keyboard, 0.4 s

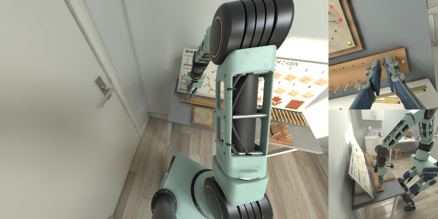R 175 588 484, 1 100 0, -97 1 22, 12. Camera 649, 0 84 54, 100 0 0

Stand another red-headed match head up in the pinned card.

> x12
